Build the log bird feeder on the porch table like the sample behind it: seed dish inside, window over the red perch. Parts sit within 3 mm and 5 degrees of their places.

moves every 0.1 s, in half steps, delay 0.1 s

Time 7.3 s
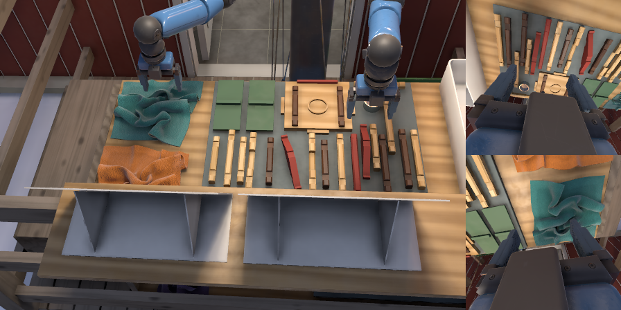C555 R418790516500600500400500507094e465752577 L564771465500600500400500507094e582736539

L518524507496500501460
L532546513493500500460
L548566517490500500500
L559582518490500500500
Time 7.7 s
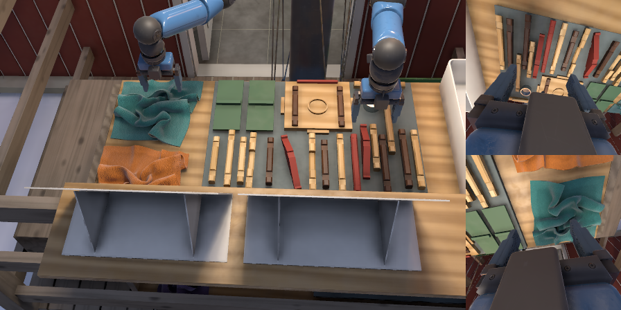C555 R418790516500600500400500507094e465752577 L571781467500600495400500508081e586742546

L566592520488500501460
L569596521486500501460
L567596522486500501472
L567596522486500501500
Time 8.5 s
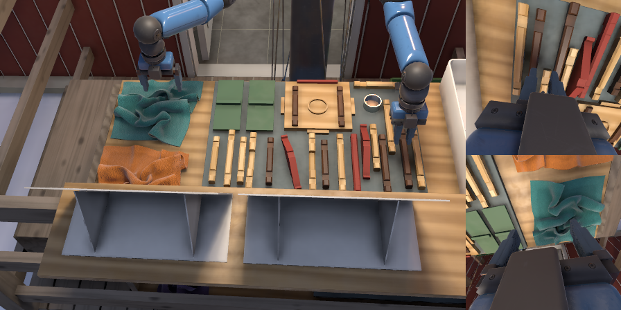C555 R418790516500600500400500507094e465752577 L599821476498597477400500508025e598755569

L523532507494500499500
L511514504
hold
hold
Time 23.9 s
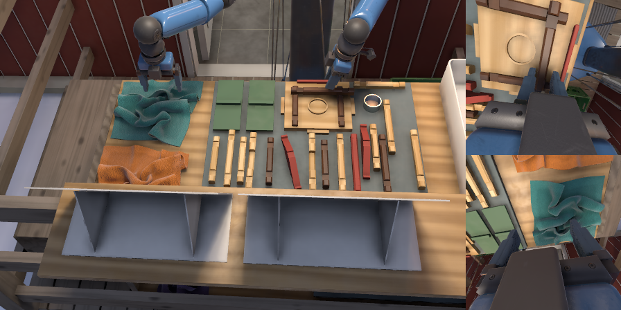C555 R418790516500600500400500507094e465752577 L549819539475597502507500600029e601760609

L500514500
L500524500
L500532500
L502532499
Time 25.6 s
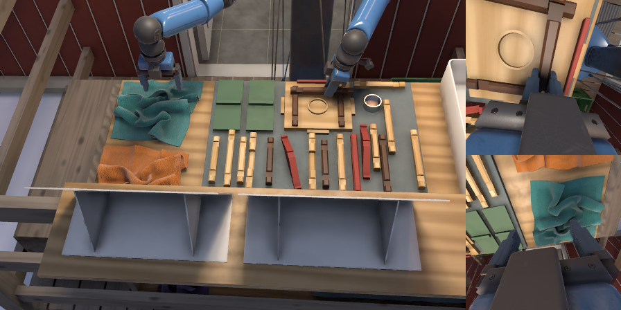C555 R418790516500600500400500507094e465752577 L549829539475597503508500600019e601760607

L486486501498498501500
L487488502
L491492502
L496496501
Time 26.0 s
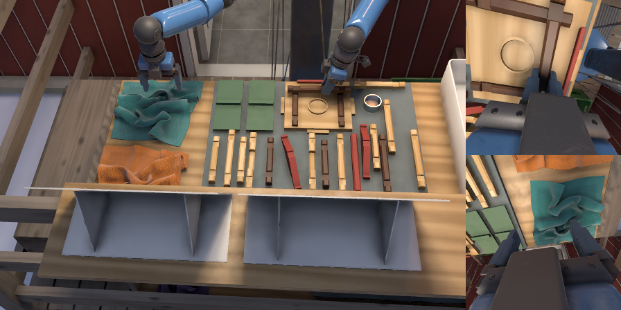C555 R418790516500600500400500507094e465752577 L546827539474597502508500600019e601760607

hold
hold
L500502500
L500506500
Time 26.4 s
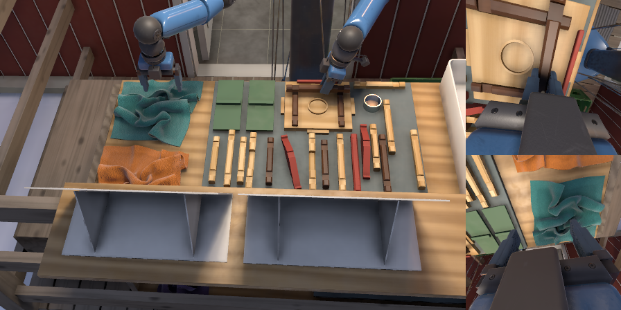C555 R418790516500600500400500507094e465752577 L546827539474597502508500600019e601760607

L502510499500502500500
L503512500
L501512502
L500512500
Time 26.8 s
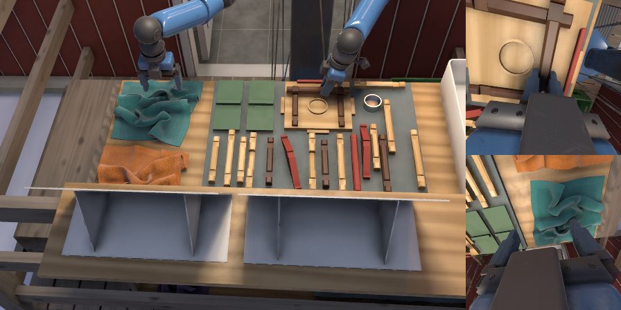C555 R418790516500600500400500507094e465752577 L546830539474597502508500600019e601760606

L500510500
L500506500500500500510
L500502500500500500508
hold
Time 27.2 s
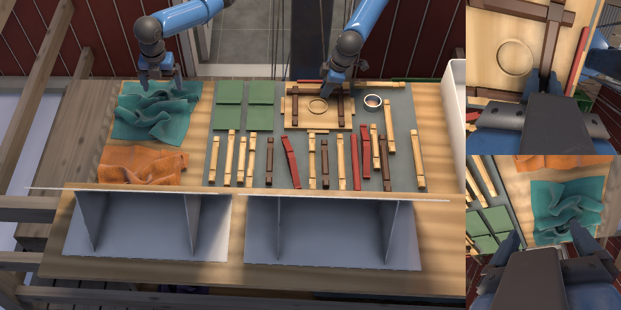C555 R418790516500600500400500507094e465752577 L546831539474597502508500600021e600760606

hold
hold
L501492502
L501482502
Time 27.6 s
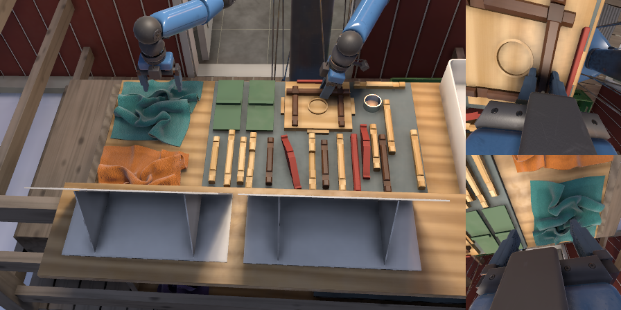C555 R418790516500600500400500507094e465752577 L546830539474597502508500600027e600760606

L500468500
L502456496
L512452486
L522456473500500500495
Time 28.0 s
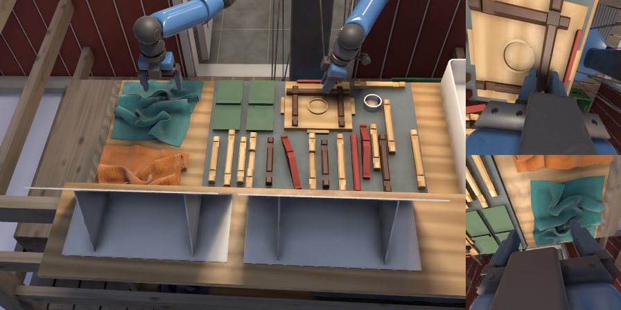C555 R418790516500600500400500507094e465752577 L547822538474597502508500600027e601760607

L536470455
L552486440
L563500427
L568508418500500497500
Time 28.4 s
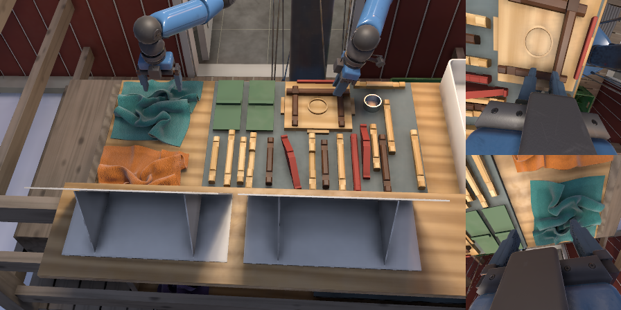C555 R418790516500600500400500507094e465752577 L558818525474596502508500600022e597760601

L573510414
L573510414
L573510414
L571510418
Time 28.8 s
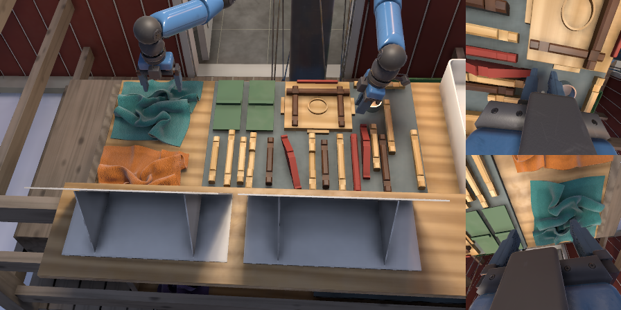C555 R418790516500600500400500507094e465752577 L574820506474597503508500600022e595759585

L563508427
L551506439499500496500
L536504458
L522502476
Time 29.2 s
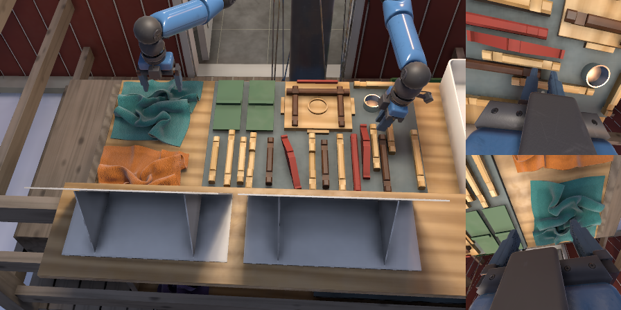C555 R419790516500600500400500507094e465752577 L586822493476597503509499600022e598756571

L512500489
hold
hold
hold
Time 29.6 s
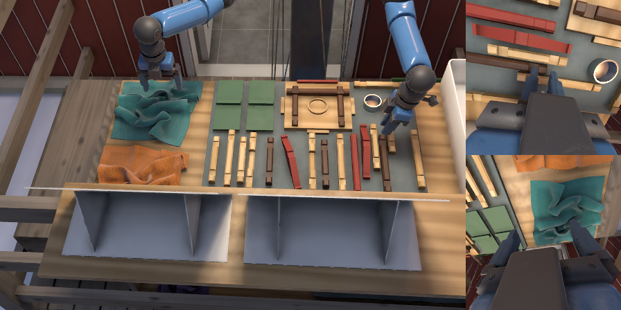C555 R418790516500600500400500507094e465752577 L587822492476597502508500600022e598755569

L499506498500498500500
L499514498
L498524501
L498532501498500501500
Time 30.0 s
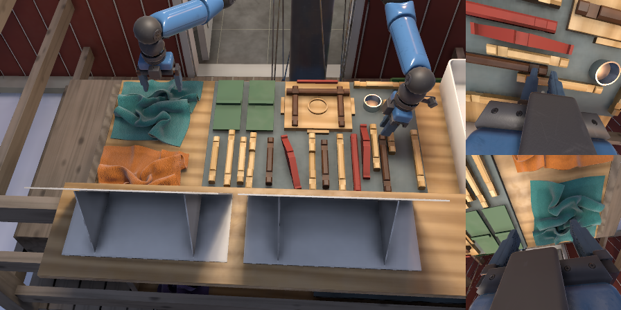C555 R418790516500600500400500507094e465752577 L587825491476597502508500600022e598755569

L500532500
L500528500
L500522500
L500514500500498500478
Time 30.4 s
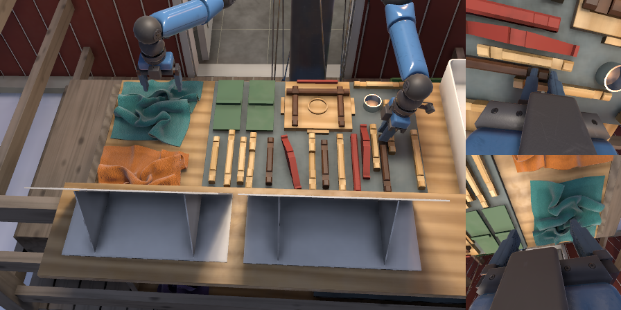C555 R418790516500600500400500507094e465752577 L587832491475597502508500600022e598754568

hold
hold
hold
hold
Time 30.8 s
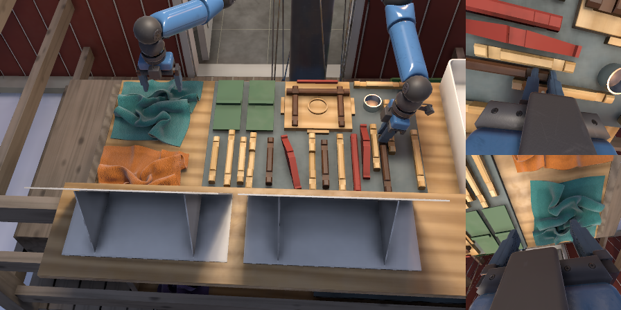C555 R418790516500600500400500507094e465752577 L587832491476597502507500600019e598754567

hold
hold
L501490502
L500480503
L495464506500498500500
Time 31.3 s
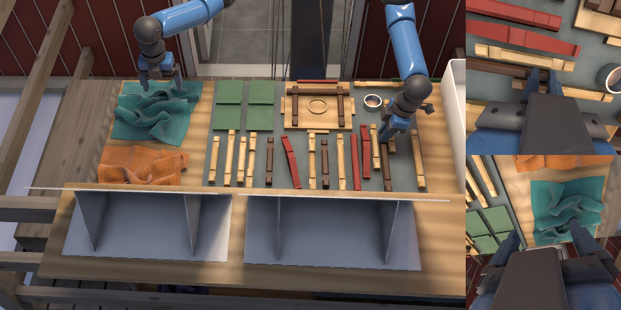C555 R418790516500600500400500507094e465752577 L587830491476597502507500600018e598755568

L490448513500492500500
L479438529500482500500
L465434547500474500500
L449438559500464500500
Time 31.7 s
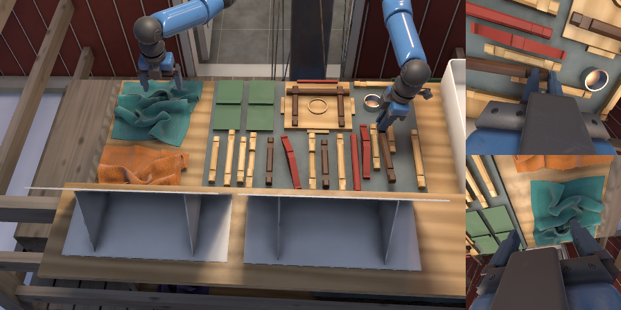C555 R419790516500600500400500507094e465752577 L582817497476597498494501600018e597758579

L437448566501454502500
L425466557501448502500
L416484541501446502500
L408502524501444502500
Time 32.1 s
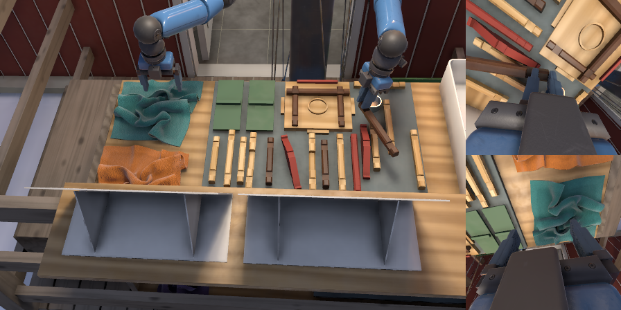C555 R418790516500600500400500507094e465752577 L566809509479597489457501590018e595760593

L401514512500442503500
L398520507500440503500
L396522506498440501500
L396522506500442500500
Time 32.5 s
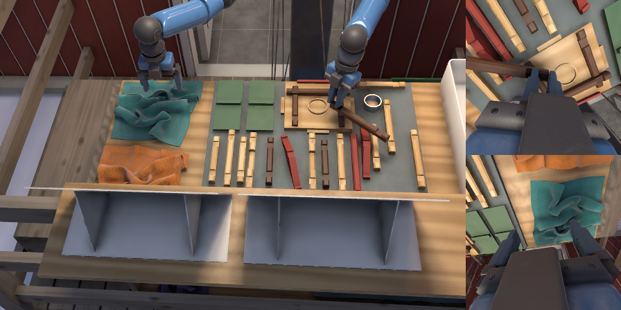C555 R419790516500600500400500507094e466752577 L544813511486597480421501561018e592760592

L398522507501442502500
L402522507500444503500
L409524506498448501500
L426524506500458500500
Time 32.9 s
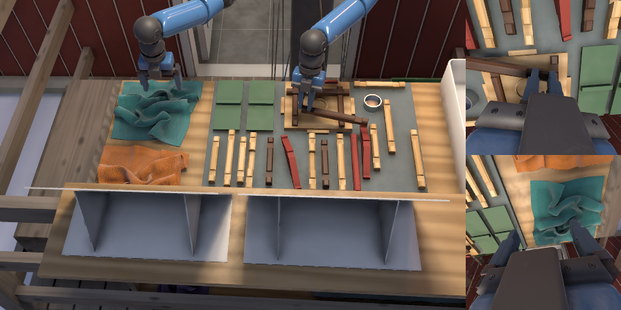C555 R418790516500600500400500507094e466752577 L522819513495597476403500523018e581758584

L449522506501470502500
L472518503501482502500
L490514503500492500500
L497506500
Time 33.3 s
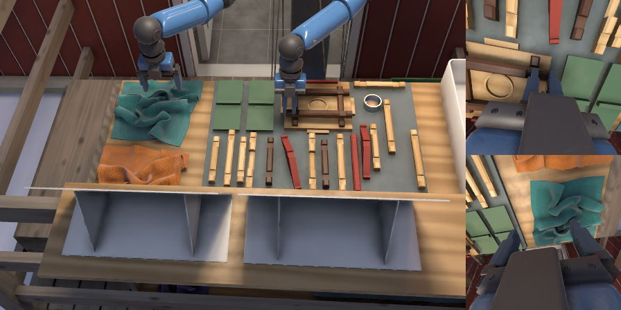C555 R418790516500600500400500507094e465752577 L515823514498597476400500507018e575756581

hold
hold
hold
L501502502
L501506502
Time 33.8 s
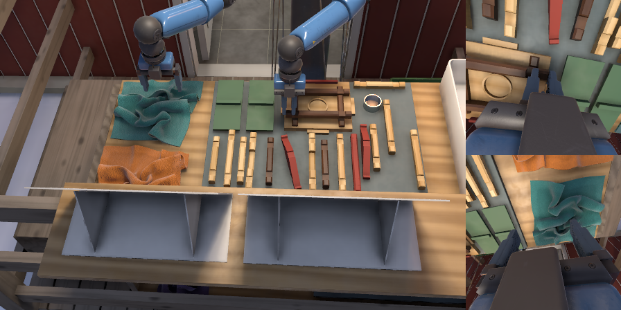C555 R418790516500600500400500507094e465752577 L515823514498597476400500507018e575755580

L501510502
L501514502
L501514502
L501512502
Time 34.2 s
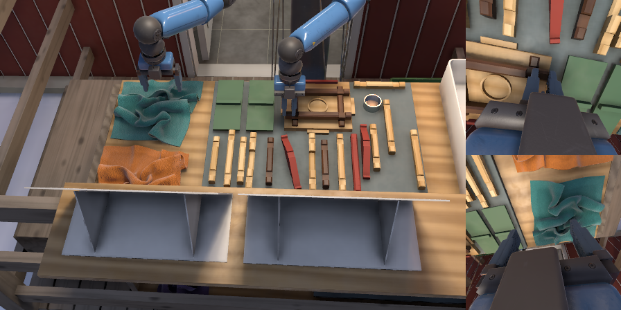C555 R418790516500600500400500507094e465752577 L515826514498597476400500507018e575755580

L501508502
L501506502502500499510
L500502500500500500509
L500500500500500500500
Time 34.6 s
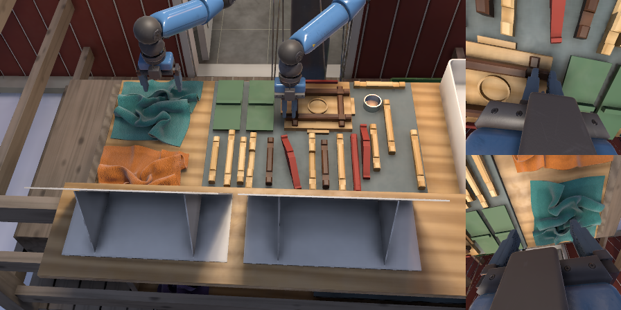C555 R418790516500600500400500507094e465752577 L515828514498597476400500508018e575755580

hold
hold
hold
R502500499500500500460 L500498500
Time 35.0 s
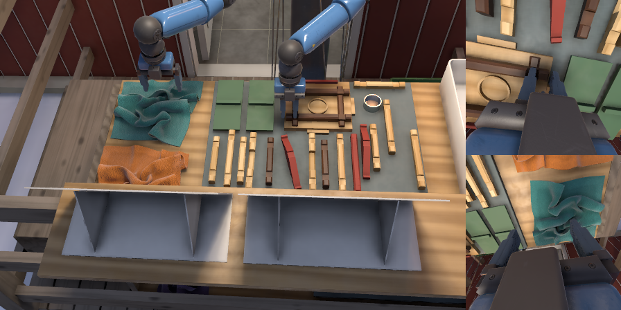C555 R418790516500600500400500507094e465752577 L515828514499597476400500508027e575755580

R512504493498500501460 L500490500
R528508487497500500460 L502482499
R549516475496500501500 L505470496
R569522465493500500460 L510464487
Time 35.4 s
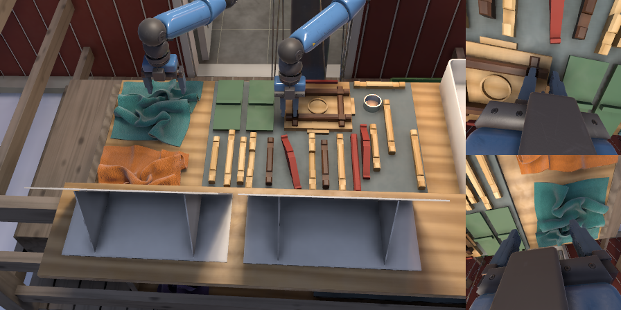C555 R424792512500600498400500508077e469753578 L515824513498597476400500508027e575756580

R589530455492500499460 L521468469
R599534448490500500469 L534478449
R603536447490500500500 L547494429498500501500
R603536444490500500500 L556510415
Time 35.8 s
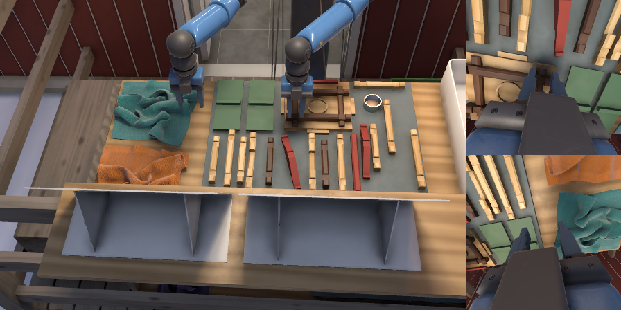C555 R445799502499600491400500508039e477755579 L523819503498597476400500508027e576755577

R603536444490500500500 L561518408
R605536446488500501500 L561520408497498500500
R605534446488500501500 L556516418
R603534447489500498500 L546512432
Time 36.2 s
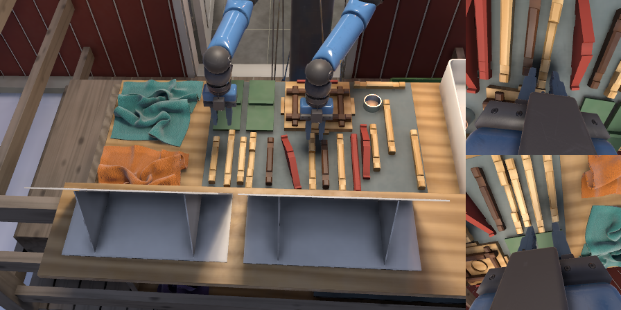C555 R469808490498599484400499508032e484755578 L536824483498597475400500507027e577751565

R602534445489500498500 L533510450
R600536447490500500500 L520506470
R588536454490500500500 L510502487
R572540463492500499500
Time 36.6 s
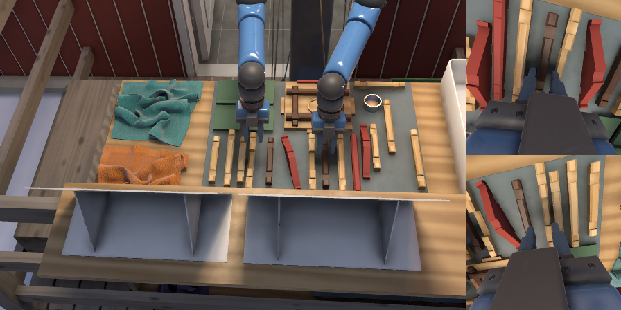C555 R490816478498597477400500508032e490753572 L541825475498597475400500507027e577748560

R549538475494500499500 L498498501
R526534485 L498498501
R510526493497500500500
R502518499
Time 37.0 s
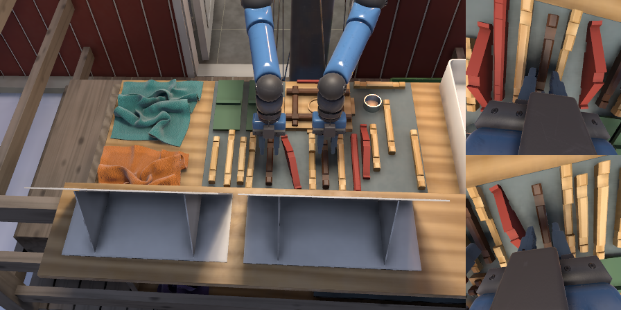C555 R498824474498597475400500508032e492751567 L541825475498597474400500507027e577748560

R500508500
R500502500
hold
hold
L500506500
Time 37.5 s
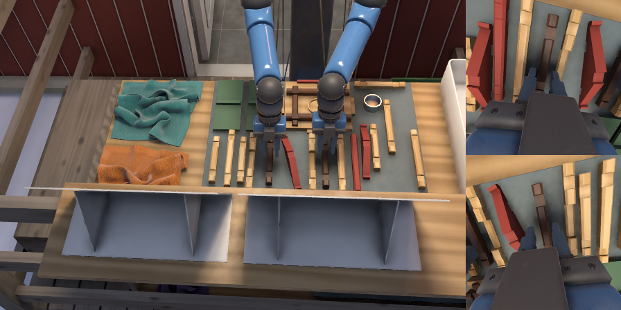C555 R498825474498597474400500508032e492751567 L541825475498597474400500507027e577748560

L500514500
L499524498
L499532498499500498500
L499532498
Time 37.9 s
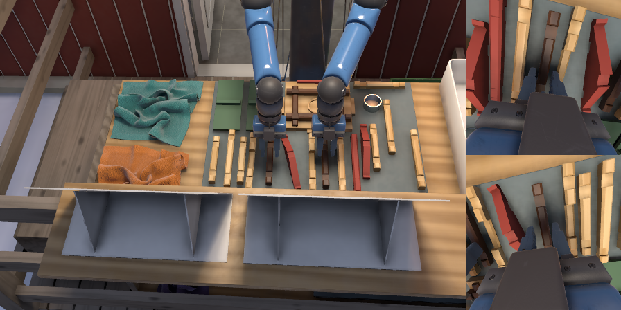C555 R498825474498597474400500508032e492751567 L541830475499597474400500507027e575747558

L498528501
L498520501
L500512500498500501472
L501506502
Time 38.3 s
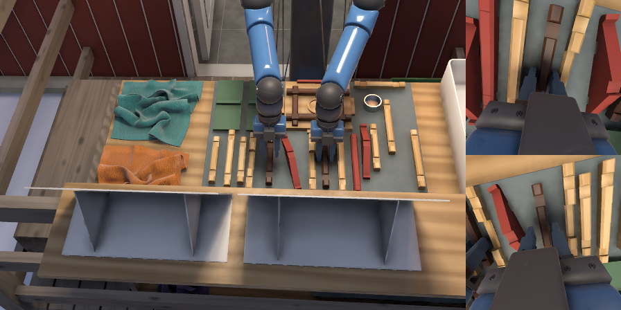C555 R498825474498597474400500508032e492751567 L540835475499596474400500507027e574745555

hold
hold
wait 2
L500498500
L500490500
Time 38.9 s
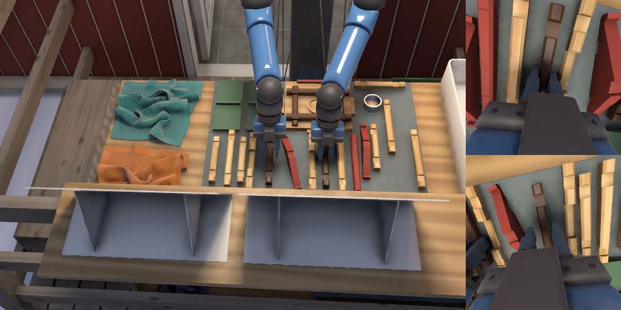C555 R498825474498597474400500508032e492751567 L541836475498596473400500507019e574746556

L501480504
L503468518
L507456535
L510450560
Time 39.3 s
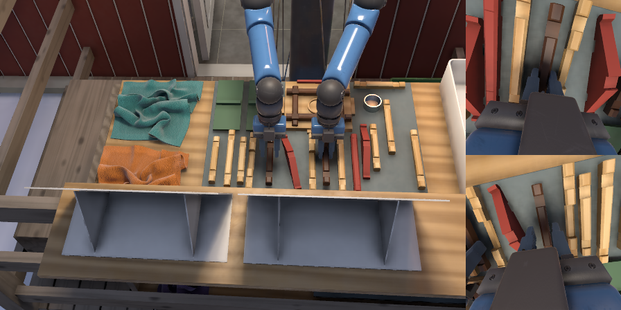C555 R498825474498597474400500508032e492751567 L541830478498596473400500507019e578750563

L514450582
L519454598
L523460606
L529474608
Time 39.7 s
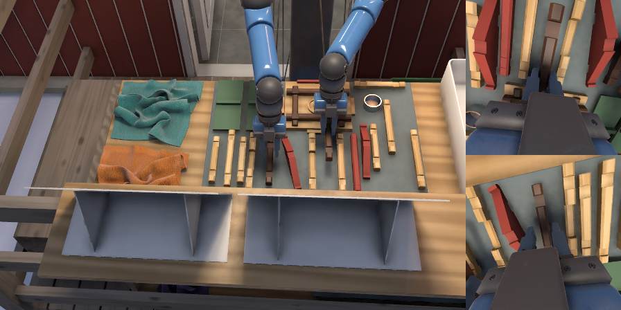C555 R498825474498597474400500508032e492751567 L545819496498596473400500507019e587758584

L538490607
L545506602
L547518592
L540526573502502499500
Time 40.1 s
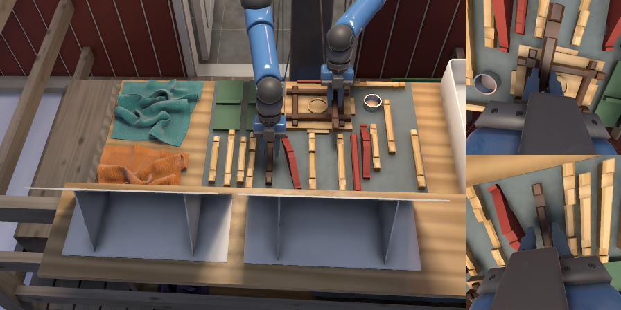C555 R498825474498597474400500508032e492751567 L553818519498596473400500507019e600760604

L530526553
L517522530
L507516512
L501508504
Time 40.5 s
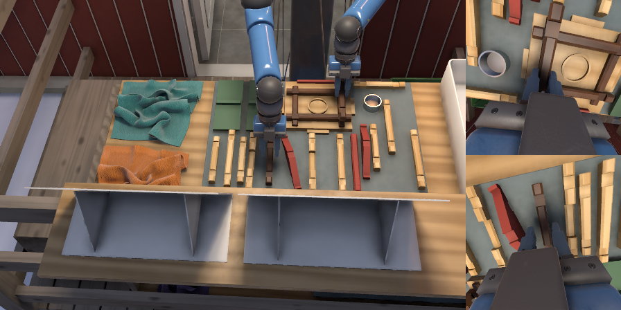C555 R498825475498597474400500508032e492751567 L559823529498596474400500508019e604759611

hold
hold
hold
R500506503 L500502500
